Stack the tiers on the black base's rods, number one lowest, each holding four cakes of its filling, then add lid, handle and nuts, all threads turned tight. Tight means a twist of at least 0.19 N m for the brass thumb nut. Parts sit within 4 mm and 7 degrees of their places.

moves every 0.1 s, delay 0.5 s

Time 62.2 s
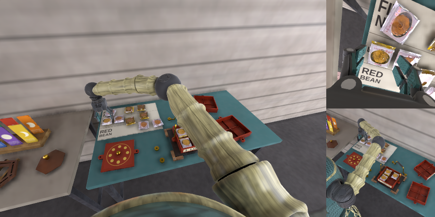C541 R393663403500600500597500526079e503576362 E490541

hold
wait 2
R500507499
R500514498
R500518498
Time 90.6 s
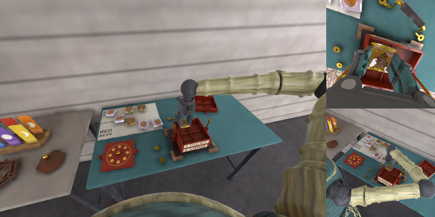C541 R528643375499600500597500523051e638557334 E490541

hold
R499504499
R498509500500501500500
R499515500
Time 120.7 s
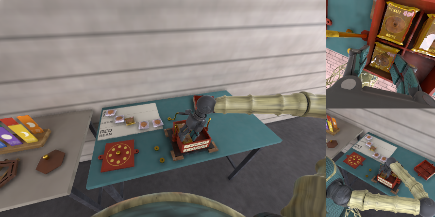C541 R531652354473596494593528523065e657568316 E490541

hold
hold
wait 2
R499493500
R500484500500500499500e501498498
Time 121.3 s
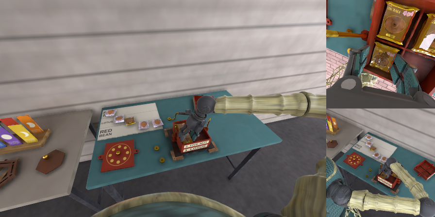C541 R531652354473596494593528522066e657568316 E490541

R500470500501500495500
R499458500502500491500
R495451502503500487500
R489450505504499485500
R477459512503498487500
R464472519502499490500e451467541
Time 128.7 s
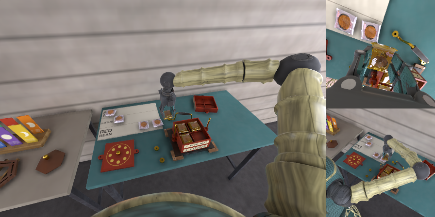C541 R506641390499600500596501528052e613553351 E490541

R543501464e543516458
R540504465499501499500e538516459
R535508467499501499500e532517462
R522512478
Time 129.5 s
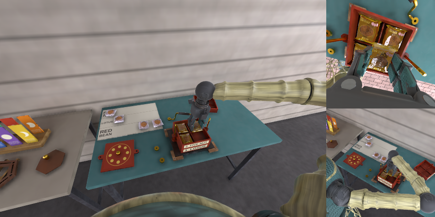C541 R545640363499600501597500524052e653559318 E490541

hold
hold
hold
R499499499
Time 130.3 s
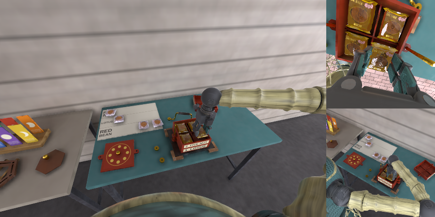C541 R550644359500600500597500523052e659563312 E490541

hold
hold
hold
R500504499500501500500
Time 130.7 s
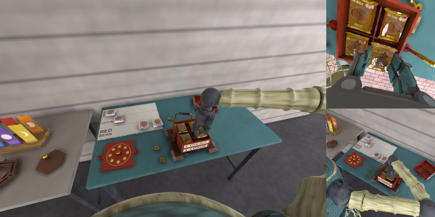C541 R550644359500600500597500523052e659563312 E490541

R500510499
R500517499
R500520500
R500517500
R499513500501501500509
R499507499
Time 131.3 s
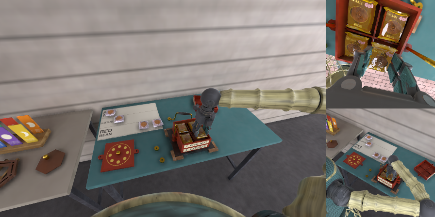C541 R550646358500600500597500523052e659563312 E490541

R499501499500500500500
hold
R499499500500500499500
R499497500502500492500
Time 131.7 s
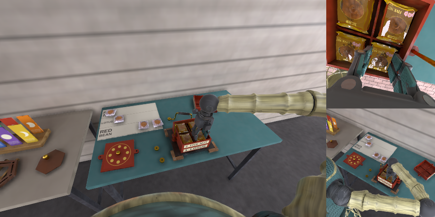C541 R550653358500600500597500522052e658565313 E490541

R498494500504500485505
R497491500504500482500e473482531
R498490500504500483500e473486529
R503494500502500490500e487492514
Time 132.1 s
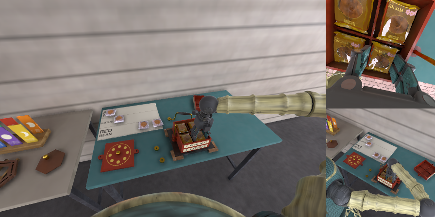C541 R550655358500600500598500522061e658566314 E490541

R507499501
R507501501500500499500
R502500500
hold
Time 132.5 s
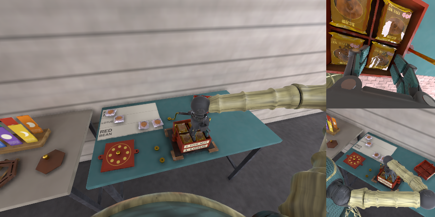C541 R550652358521598505595479521066e650560323 E490541

hold
hold
hold
hold
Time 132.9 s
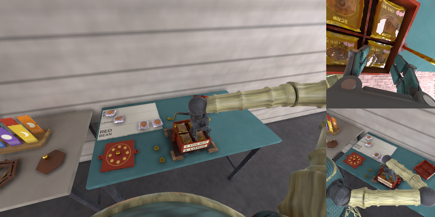C541 R552651359527596506594473521066e647559326 E490541

hold
hold
hold
R500493500
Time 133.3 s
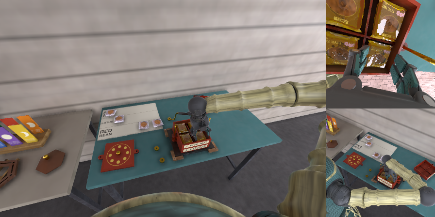C541 R551651359527596506594472521066e647559326 E490541

R499485501500500501500
R496475508499500505500
R492469519498501508500
R487473532498502512500
R484481543497504514500
R486488548497504513500e495504507
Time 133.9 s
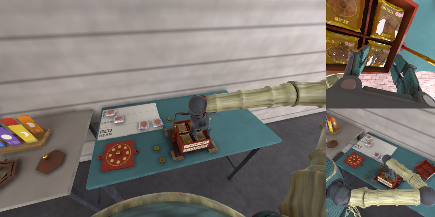C542 R552649359527596506594473521066e647558325 E490541

R488492551498504510493e490505513
R492495552499504506500
R496496552500504502491
R500498552501504500500
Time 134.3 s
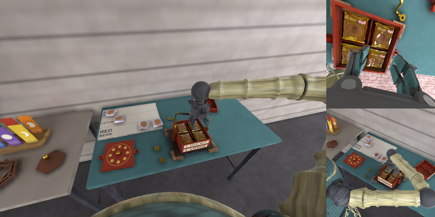C541 R547638369513599503597487520066e649555322 E490541

R504501552501504500494
R511503552501504500500
R516504551501504500494
R521505548501504500500
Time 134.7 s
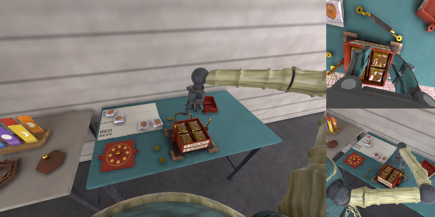C541 R543634391500600499599500514056e645556328 E490541

R525507545501504499500
R529509543501504499500e493510508
R533510540501504499500
R537512536501505499500
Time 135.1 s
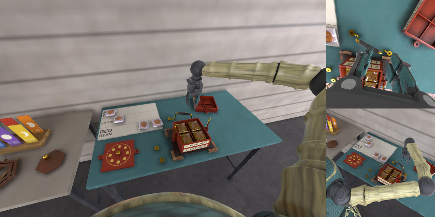C541 R546634414499600499600501508043e636555335 E490541

R538513534501505499500
R540516531501504499500
R540518528501504499500
R538523523501503499500
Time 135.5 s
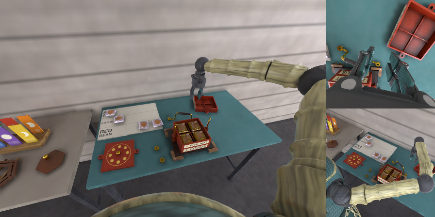C541 R557637434499600499600501502040e632557340 E490541

R532525518501503499500
R520523510
R508517503
R502510500
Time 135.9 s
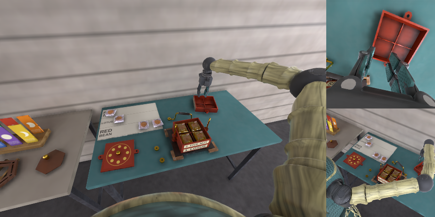C541 R574643449499600499600501495040e629562343 E490541

hold
hold
hold
hold
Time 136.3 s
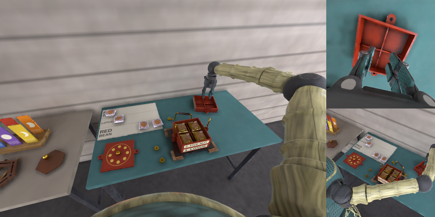C542 R585653455500600500600500492040e628567345 E490541

hold
R500499499
hold
R499499499
R499499499
hold
R500500499500500500492
R499505500
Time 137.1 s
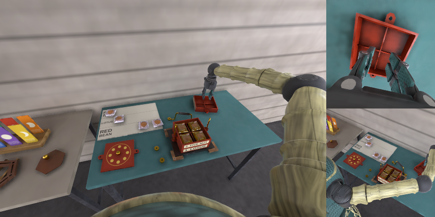C541 R586654455500600500600500492040e628568345 E490541

R498512500500500500482
R498524500
R499532500
R499529500
R499522500
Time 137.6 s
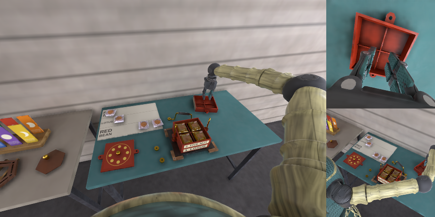C541 R586655455500600500600500492032e628568345 E490541

R498515500
R499511499
R499506500
hold
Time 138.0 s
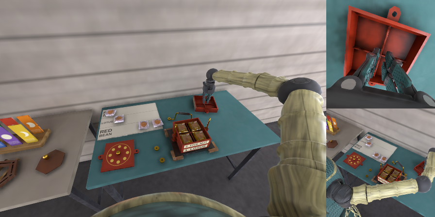C541 R585666455500600500600500492017e626573347 E490541

hold
R500499499500500500483
hold
hold
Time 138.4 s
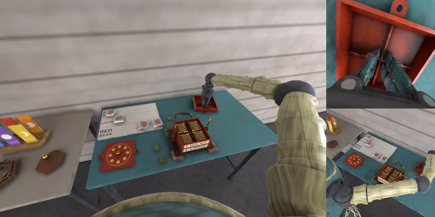C541 R585673455500600500600500492017e625576348 E490541

hold
hold
hold
R499491500
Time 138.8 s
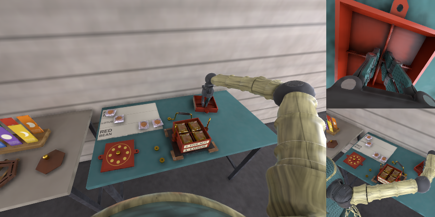C541 R585673455500600500600500492013e625576348 E490541

R498482498
R492469491500504500500
R484461482500509500500
R478458474500514500500
R474462468500517500500
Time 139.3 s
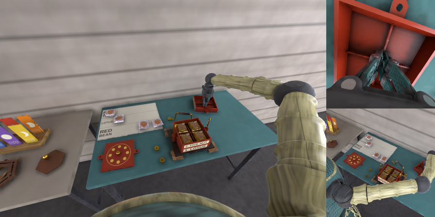C541 R585673455500600500600500492004e625576348 E490541

R472465464499518500500
R472467462499519501500e515486485
R472469460499519501500e514487485
R473471458499518500500
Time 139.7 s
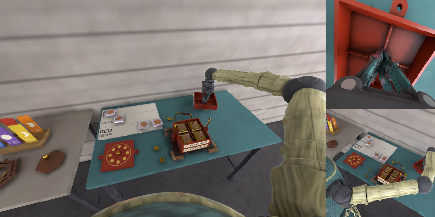C541 R581659450500600501598500483004e629570345 E490541

R473472457499518500500
R474473456499519501500
R475475455499519501500
R476476453499518500500
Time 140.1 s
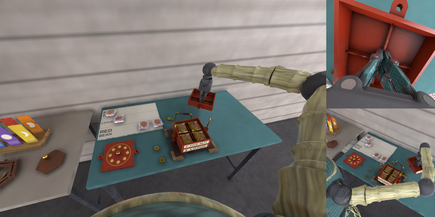C541 R569645435500600501590500456004e636561338 E490541

R476478452499518500500
R477479452499518500500
R479481450499519501500
R481483449499519501500e509496488
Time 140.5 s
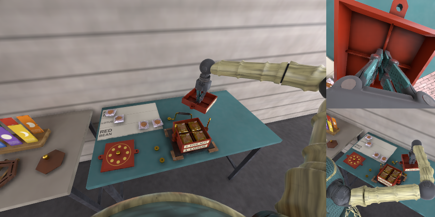C541 R558633416500600501574501433004e641555331 E490541

R482487448499518500500
R483493448499517500500
R486507455499514500500
R490519465499509501500
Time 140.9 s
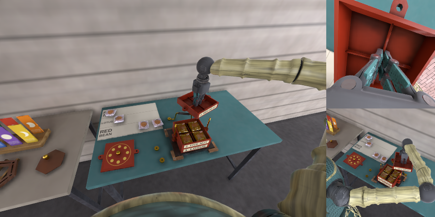C541 R548624395500600501553500415004e645550325 E490541

R494522481499505501500
R498518494
R499510499
hold
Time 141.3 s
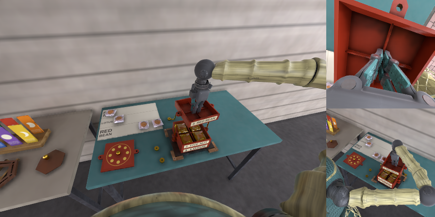C541 R541620373500600501529501404004e648547320 E490541

R500499499
hold
hold
R499502500
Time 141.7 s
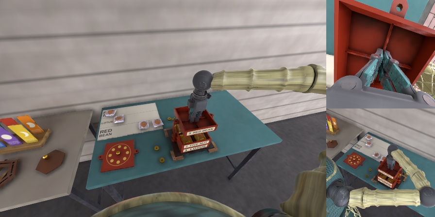C542 R539629366500600500523500403004e649549320 E490541

R499505500
R499506500
R500505500
R500505499
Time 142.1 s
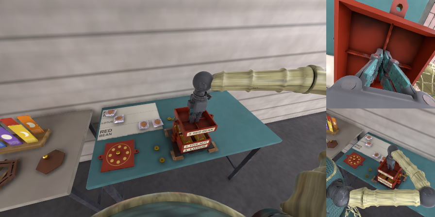C541 R539629366500600500523500403004e649550320 E490541

R499505499
R499503499
R499501500
hold
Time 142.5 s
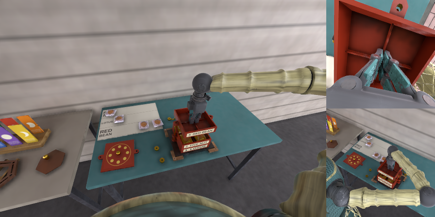C541 R539631367500600500523500403004e649550321 E490541

hold
R500504500499499499500
R500510500
R499518500499500500500
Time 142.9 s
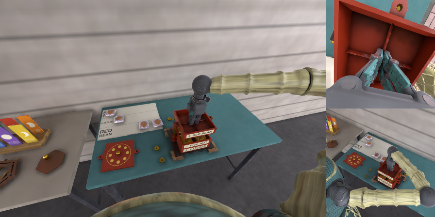C541 R539633366500600500523500403004e649551321 E490541

R499522500e499511505
R499522500
R500519500
R500513499
R499509499500500500515
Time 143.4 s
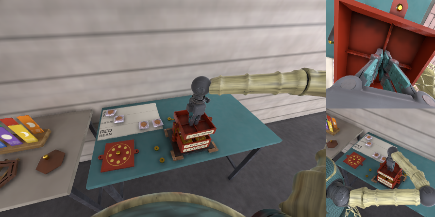C541 R539636367501600499524499403004e648551322 E490541

hold
R500502500
R500501500
hold
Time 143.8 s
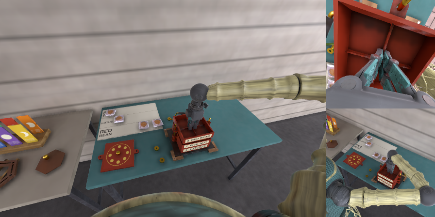C541 R539645367500600498523498403004e647555324 E490541

hold
hold
hold
R500494500
